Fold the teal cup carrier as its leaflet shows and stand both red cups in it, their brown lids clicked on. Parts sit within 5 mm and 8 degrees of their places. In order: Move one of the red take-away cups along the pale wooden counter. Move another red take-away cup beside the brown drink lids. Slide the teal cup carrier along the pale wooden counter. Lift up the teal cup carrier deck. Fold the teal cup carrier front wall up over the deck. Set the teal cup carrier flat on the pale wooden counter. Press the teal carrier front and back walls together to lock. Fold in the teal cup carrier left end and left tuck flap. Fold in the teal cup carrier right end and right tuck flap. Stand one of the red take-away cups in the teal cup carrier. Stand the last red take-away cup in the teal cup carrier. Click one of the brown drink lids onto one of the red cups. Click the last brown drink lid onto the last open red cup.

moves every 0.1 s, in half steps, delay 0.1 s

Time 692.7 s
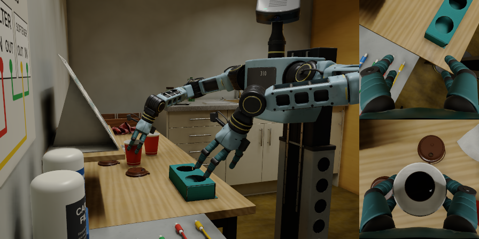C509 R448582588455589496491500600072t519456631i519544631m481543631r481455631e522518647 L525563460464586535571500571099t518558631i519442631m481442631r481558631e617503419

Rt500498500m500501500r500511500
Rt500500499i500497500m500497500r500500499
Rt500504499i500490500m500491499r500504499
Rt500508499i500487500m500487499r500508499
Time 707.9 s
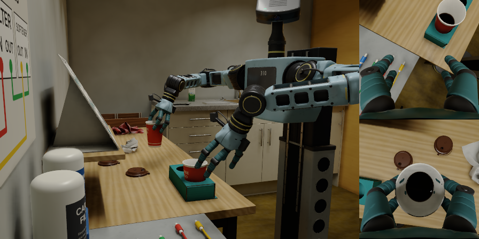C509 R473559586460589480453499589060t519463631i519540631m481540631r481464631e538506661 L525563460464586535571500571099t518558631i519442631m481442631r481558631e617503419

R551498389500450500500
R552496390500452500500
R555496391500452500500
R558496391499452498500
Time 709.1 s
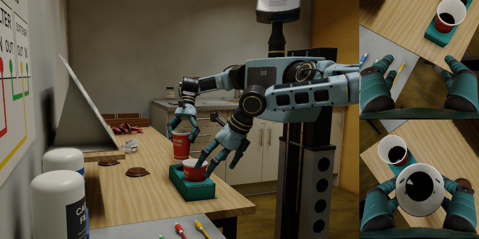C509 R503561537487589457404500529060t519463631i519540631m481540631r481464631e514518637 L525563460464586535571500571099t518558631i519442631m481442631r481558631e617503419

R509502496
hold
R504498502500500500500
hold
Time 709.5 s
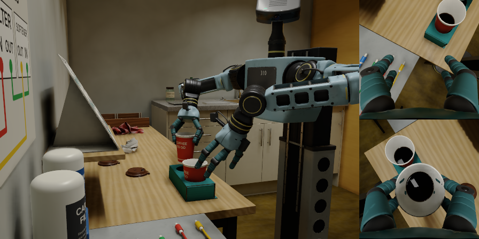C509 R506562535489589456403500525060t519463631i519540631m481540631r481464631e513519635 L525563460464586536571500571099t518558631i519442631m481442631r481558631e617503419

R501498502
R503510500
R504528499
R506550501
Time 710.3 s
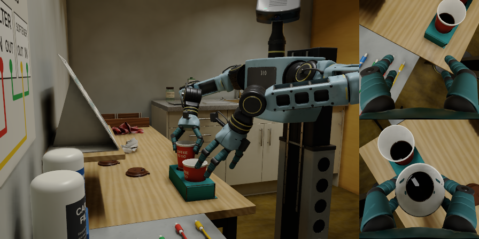C509 R506572534489589456403500525060t519463631i519540631m481540631r481464631e514523635 L525563460464586536571500571099t518558631i519442631m481442631r481558631e617503419

R502542503
R502528503
R502516503
R503508500t500502500i500498500m500496500r500504500
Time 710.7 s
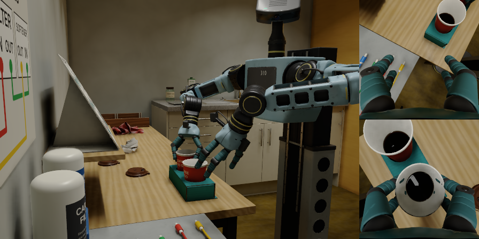C509 R506580534489589456403500525060t519463631i519540631m481540631r481464631e515527635 L525563460464586536571500571099t518558631i519442631m481442631r481558631e617503419

Rt500499500i500501500m500499500r500499500
Rt500498500i500502500m500502500r500498500
R501500502t500496500i500504500m500504500r500496500
Rt500489500i500510500m500511500r500488500
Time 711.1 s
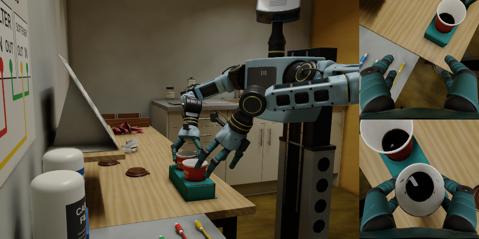C509 R506581534489589456403500525063t519462631i519541631m481541631r481463631e516527635 L525563460464586536571500571099t518558631i519442631m481442631r481558631e617503419

Rt500482500i500516500m500516500r500484500
Rt500488500i500516499m500510500r500487500
Rt500495500i500506500m500504500r500493500
Ri500499500
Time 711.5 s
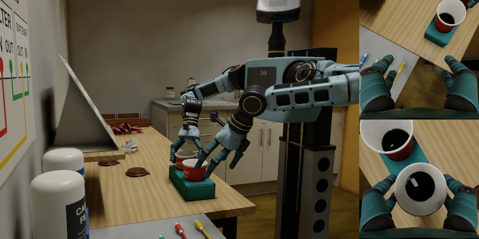C509 R506581534489589456403500525092t519447631i519555631m481554632r481449631e516527635 L525563460464586536571500571099t518558631i519442631m481442631r481558631e617503419

hold
Ri500497500
Ri500498500
hold
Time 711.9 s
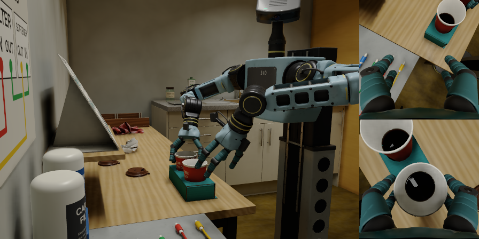C509 R506581534489589456403500525092t519447631i519555631m481554632r481447631e516527635 L525563460464586536571500571099t518558631i519442631m481442631r481558631e617503419

hold
hold
hold
R501500504
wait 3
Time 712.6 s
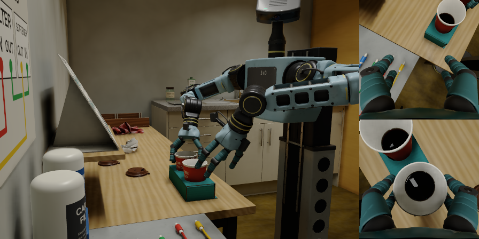C509 R506581535489589456403500525090t519447631i519553631m481554632r481447631e516527635 L525563460464586536571500571099t518558631i519442631m481442631r481558631e617503419

hold
R507458522e502472519
R511416542502500499500e507450540
R505390559505506496500e512436546
R491394564511512492500t500499500i500501500m500501500r500499500
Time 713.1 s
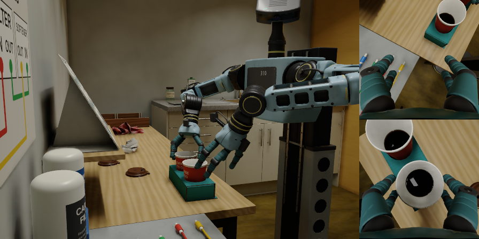C509 R507576537489589456403500525090t519447631i519553631m481554632r481447631e516524638 L525563460464586536571500571099t518558631i519442631m481442631r481558631e617503419

R450432560516520485500
R411474552523526480500r500498500
R381512545526532481500t500499500i500501500
R371532538528534481500t500498500i500502500m500501500
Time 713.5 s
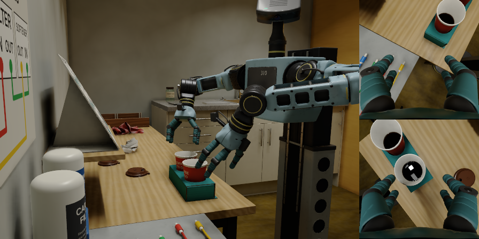C509 R501564547490593464406504534092t519446631i519554631m481554632r481446631e517516642 L525563460464586536571500571099t518558631i519442631m481442631r481558631e617503419

R367544533528534484500
R369550532529536485500m500502500r500499500
R370556531529536488500e459506426
R372562529529536488500t500499500i500501500r500498500
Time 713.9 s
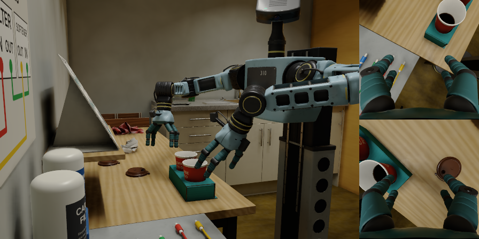C509 R479570552496598480415507552095t519444631i519556631m481555632r481445631e512518634 L525563460464586535571500571099t518558631i519442631m481442631r481558631e617503419

R381574528528534491500
R395580524525530493500
R429564519519520498500
hold
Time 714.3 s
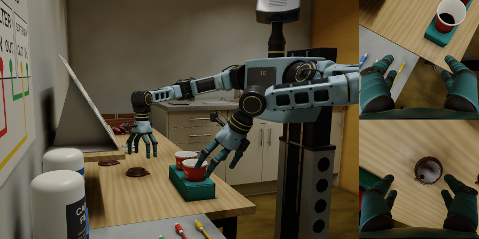C509 R459582556501600496426504568097t519443631i519557631m481557632r481443631e506520620 L525563460464586535571500571099t518558631i519442631m481442631r481558631e617503419

hold
hold
hold
hold
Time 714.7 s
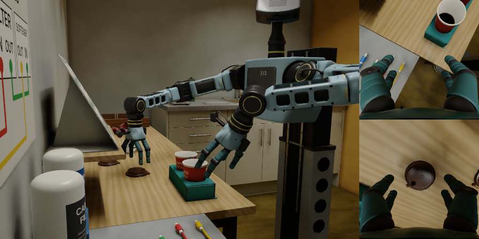C509 R455586558501600500429500571097t519443631i519557631m481557632r481443631e505521615 L525563460464586535571500571099t518558631i519442631m481442631r481558631e617502419

R504536505498502501500
R507570510498504501500
R507584510
R506574508
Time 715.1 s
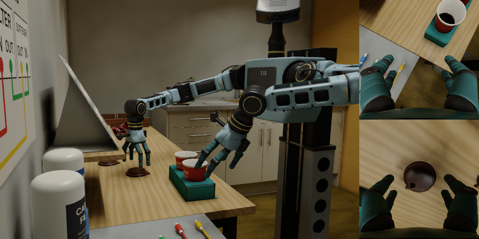C509 R455591558500600500430500572097t519443631i519557631m481557632r481443631e505523615 L525563460464586536571500571099t518558631i519442631m481442631r481558631e617503419

R504546505
hold
R501508502
R501502502
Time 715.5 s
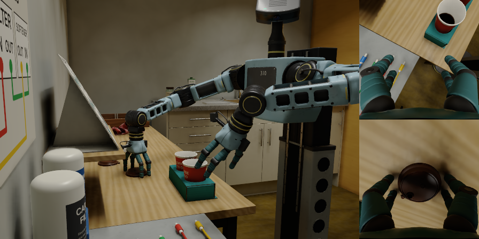C509 R455600559500600500431500572097t519443631i519557631m481557632r481443631e506527614 L525563460464586536571500571099t518558631i519442631m481442631r481558631e617503419

hold
Rm500500499
Rr500500499
hold
R501500502t500511500i500488500m500489500r500511500
Rm500487500r500513500
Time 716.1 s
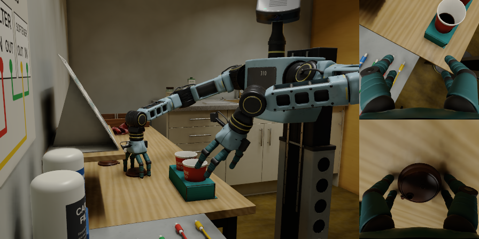C509 R455601559500600500431500572097t519443631i519557631m481557631r481443631e506527614 L525563460464586536571500571099t518558631i519442631m481442631r481558631e617503419

Rt500511500i500488500m500487500r500513500
Rt500512500i500488500m500487500r500512500
Rt500501500i500499500m500498500r500502500
Rt500502501i500496501m500495501r500503501
hold
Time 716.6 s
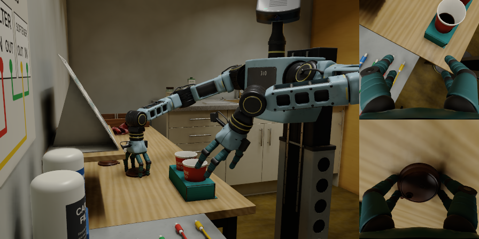C509 R455600559500600500431500572080t519451631i519547631m481549630r481453631e506527614 L525563460464586536571500571099t518558631i519442631m481442631r481558631e617503419

hold
Rt500503500i500497500
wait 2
R501498502
R501490502
R501466502500492500500
R501438502500482500500e493472510
R501416502500470500500e491460514
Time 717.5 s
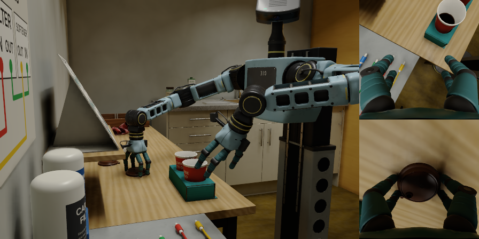C509 R455599559500600500430500572079t519451631i519547631m481548631r481453631e506526614 L525563460464586536571500571099t518558631i519442631m481442631r481558631e617503419

R504404502500460500500
R502400503502454499500
R501398502502450499500
R501398502502450499500
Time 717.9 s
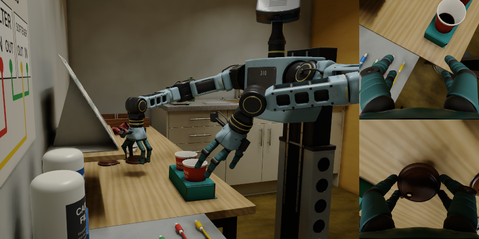C509 R455585559499600500418500557079t519451631i519547631m481548631r481453631e505520617 L525563460464586536571500571099t518558631i519442631m481442631r481558631e617503419

R503398500500450500500
R504398499500450500500
R508400497502450499500
R518406484500450497500e493462490
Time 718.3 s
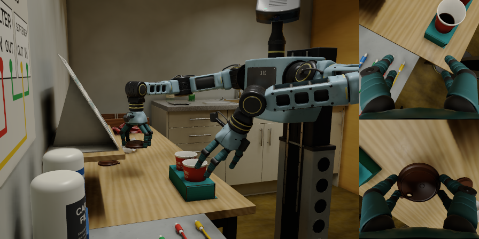C509 R455568559499600500405499531079t519451631i519547631m481548631r481453631e504514619 L525563460464586536571500571099t518558631i519442631m481442631r481558631e617503419

R531420471502450499500e492466486
R548444454500450500500e492476483
R561470441500450500500e492490476
R569488435500450497500e493496475
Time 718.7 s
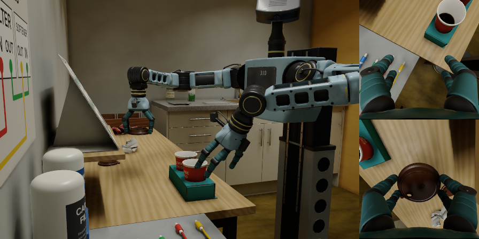C509 R459555555499600500400499504079t519451631i519547631m481548631r481453631e503508618 L525563460464586536571500571099t518558631i519442631m481442631r481558631e617503419

R572496433499450498500
R574498432499450498500
R574498429500450500500
R572498430500450500500
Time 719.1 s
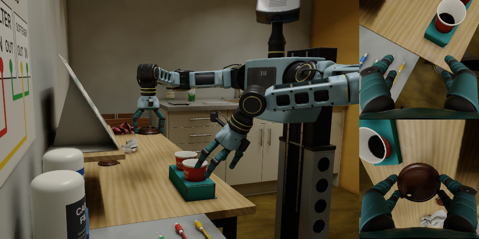C509 R471554544500600500403500475079t519451631i519547631m481548631r481453631e502508614 L525563460464586536571500571099t518558631i519442631m481442631r481558631e617503419

R572500430500450500500
R574500432499450498500
R574500432499450498500
R574498432499450498500
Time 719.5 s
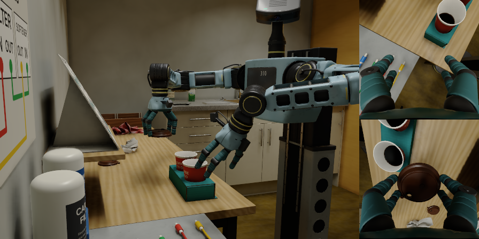C509 R482554532499600500414500449079t519451631i519547631m481548631r481453631e501508606 L525563460464586536571500571099t518558631i519442631m481442631r481558631e617503419

R574498432499450498500
R574500432500450500500e500492437
R574502432500452500500
R569512435500452500500
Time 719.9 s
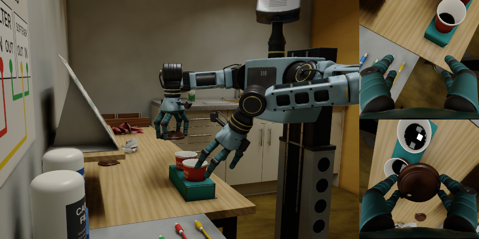C509 R494554521500600500432500427079t519451631i519547631m481548631r481453631e501509597 L525563460464586536571500571099t518558631i519442631m481442631r481558631e617503419

R564526442499452498500
R547544457499456498500
R532554473497464500500
R516542488
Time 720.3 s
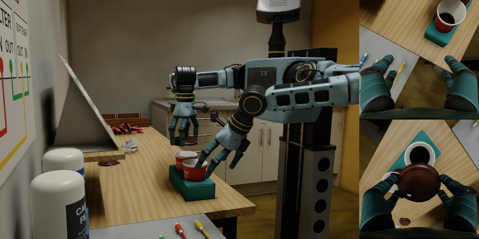C509 R504557511500600501453501412079t519451631i519547631m481548631r481453631e502509587 L525563460464586536571500571099t518558631i519442631m481442631r481558631e617503419

R508524497498488501500
hold
R502502503500498500500
hold
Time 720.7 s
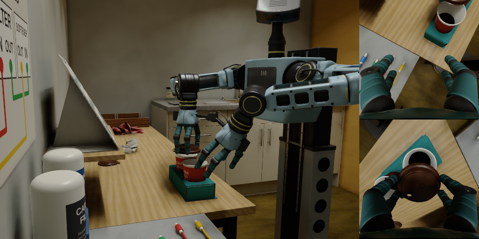C509 R506563509500600500462500407079t519451631i519547631m481548631r481453631e502512586 L525563460464586536571500571099t518558631i519442631m481442631r481558631e617503419

hold
hold
R521516491
R540532483
R541542481
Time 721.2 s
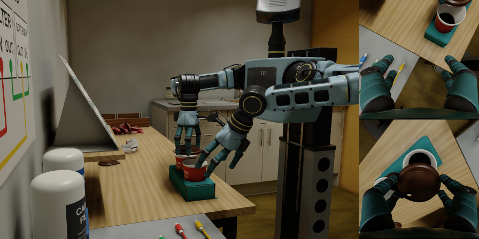C509 R508564509500600500463500407079t519451631i519547631m481548631r481453631e503512585 L525563460464586536571500571099t518558631i519442631m481442631r481558631e617503419

R530542487
R516528495
R507516500
hold
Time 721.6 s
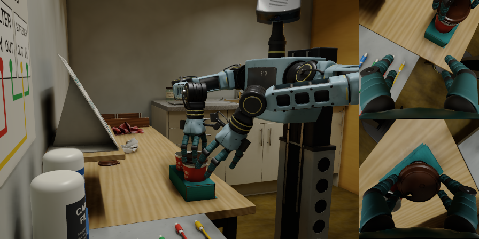C509 R512570506500600500463500407079t519451631i519547631m481548631r481453631e504516582 L525563460464586536571500571099t518558631i519442631m481442631r481558631e617503419

hold
hold
R502502503
R502504503
R502508503
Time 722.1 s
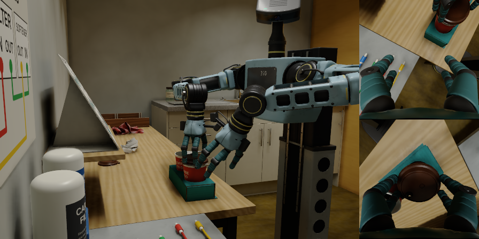C509 R513571506500600500463500407079t519451631i519547631m481548631r481453631e504516582 L525563460464586536571500571099t518558631i519442631m481442631r481558631e617503419

R501510502
R500510503
R500508503t499502500m501496500r500503500
Rt500501500i500499500m500499500r500501500
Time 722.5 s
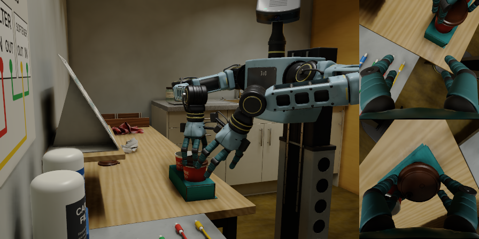C509 R513572506500600500463500407079t519451631i519547631m481548631r481453631e504517582 L525563460464586536571500571099t518558631i519442631m481442631r481558631e617503419

Rt500499500i500501500m500501500r500499500
Rt500497500i500503500m500503500r500497500
Rt500496500i500504500m500503500r500496500
Rt500497500i500503500m500503500
Rt500499500i500503500
hold
Rr500499500
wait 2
R502492503t500501500i500499500m500499500
R502488503t500506500i500494500m500494500r500505500
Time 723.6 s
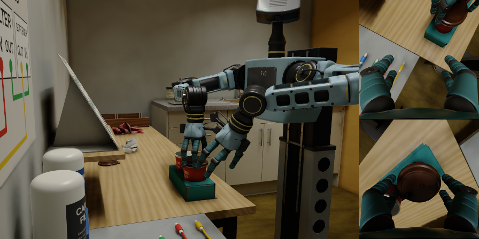C509 R512573506500600500463500407088t519447631i519552631m481552631r481448631e504517582 L525563460464586536571500571099t518558631i519442631m481442631r481558631e617503419

R501488502t500512500i500488500m500488500r500511500
R501492502t500512500i500488500m500488500r500511500
Rt500499500i500489500m500500501r500511500
Rt500501500i500497500m500497500r500502500
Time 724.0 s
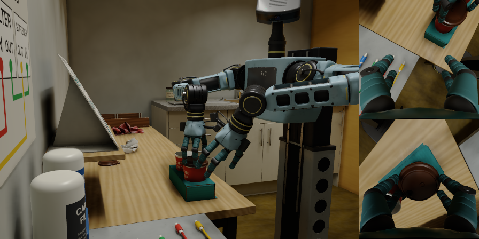C509 R513571506500600500463500407072t519456631i519544631m481545631r481455631e504516582 L525563460464586536571500571099t518558631i519442631m481442631r481558631e617503419

Rt500508500i500490500m500488500r500510500
Ri500490499m500485499r500510499
R501508502t500510499i500488499m500486499r500512499
R502514503t500509499i500487499m500487499r500512499
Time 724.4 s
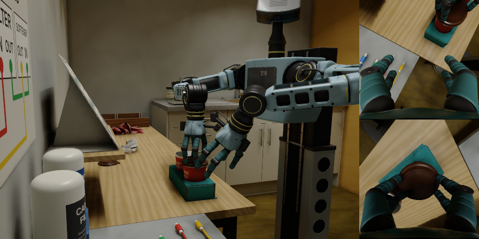C509 R512571506500600500462500407062t519460631i519539631m481539631r481461631e504516582 L525563460464586536571500571099t518558631i519442631m481442631r481558631e617503419

R502520503m500488499
R502526503
R501528502t499510500i500486499m500486499r500513499
R500524503t499511499i500484498m500484498r500515498
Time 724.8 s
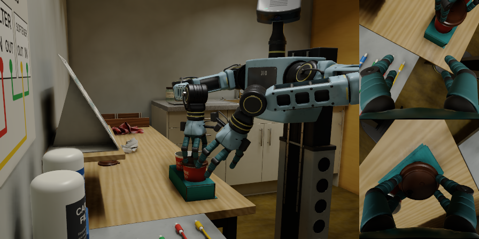C509 R513571506500600500463500407062t519461631i519539631m481539631r481461631e504517582 L525563460464586536571500571099t518558631i519442631m481442631r481558631e617503419

R500510503i500483498m500482498r500516498
R500498503t500509500i500486499m500486499r500513499
R500496503t500503500i500495500m500495500r500504500
Rt500499500i500501500m500501500r500499500
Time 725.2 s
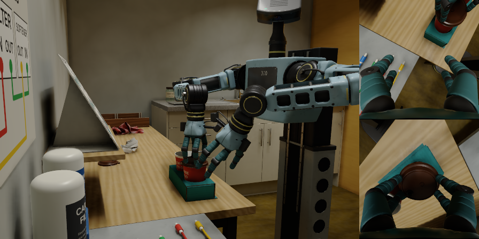C509 R513571506500600500463500407062t519460631i519539631m481539631r481461631e504517582 L525563460464586536571500571099t518558631i519442631m481442631r481558631e617503419

Rt500497500i500504500m500504500r500497500
Rt500495500i500506500m500506500r500494500
R502498503t500486500i500515500m500515500r500486500
Rt500489500i500512500m500511500r500488500
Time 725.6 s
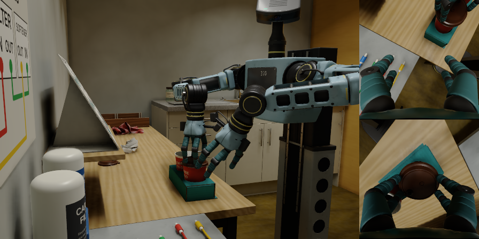C509 R512571506500600500463500407068t519457631i519542631m481542631r481458631e504517582 L525563460464586536571500571099t518558631i519442631m481442631r481558631e617503419

Ri500508500r500492500
Rt499499500
hold
R501502502
R501514502
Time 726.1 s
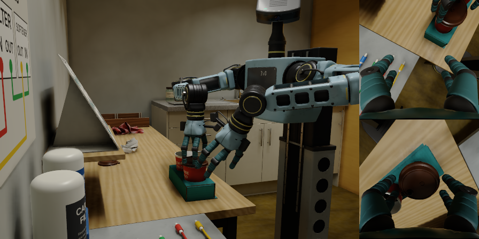C509 R513571506500600500463500407089t518447631i519553631m481553631r481447631e504517582 L525563460464586536571500571099t518558631i519442631m481442631r481558631e617503419

R501524502
R501524502
R502518503
hold
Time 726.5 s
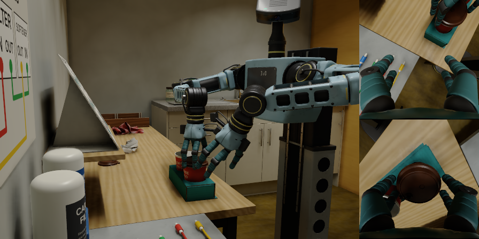C509 R512574506500600500463500407089t518447631i519553631m481553631r481447631e504518582 L525563460464586536571500571099t518558631i519442631m481442631r481558631e617503419

hold
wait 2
Rt500506500i500495500m500495500r500505500
hold
Rt500506500i500495500m500495500r500505500
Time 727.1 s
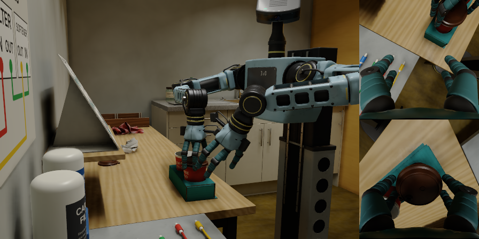C509 R513575506500600500463500407087t518448631i519552631m481552631r481448631e504519582 L525563460464586536571500571099t518558631i519442631m481442631r481558631e617503419

Rt500499500i500495500m500500501r500505500
Rt500499500i500501500m500500501r500505500
Rt500505501i500495501m500494501
Rt500511501i500488501m500486501r500511501
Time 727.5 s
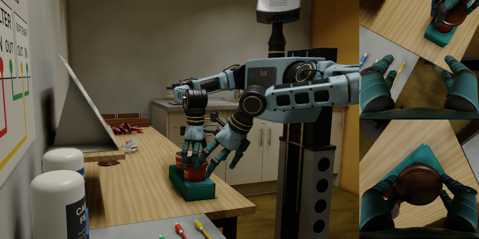C509 R513575506500600500463500407083t518450631i519549631m481551631r481452631e504519582 L525563460464586536571500571099t518558631i519442631m481442631r481558631e617503419

Rt500514500i500480500m500480500r500519500
R500496503m500480500r500519500e499492498
R500490503t500513500
R500482503
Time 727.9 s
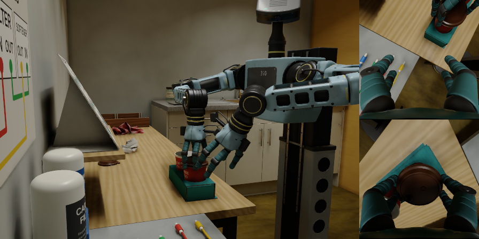C509 R513575506500600500463500407079t518452631i519548631m481549632r481454631e504518582 L525563460464586536571500571099t518558631i519442631m481442631r481558631e617503419

R498472504i500481499
R498472504
R498478504
hold
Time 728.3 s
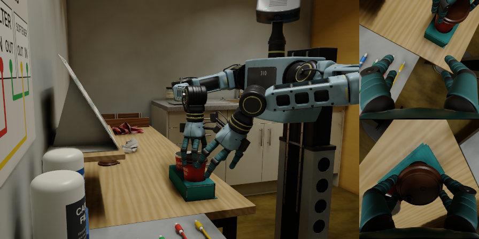C509 R512572506500600500462500407079t519452631i519548631m481549632r481454631e504516583 L525563460464586536571500571099t518558631i519442631m481442631r481558631e617503419

hold
hold
hold
R506508501500504500500
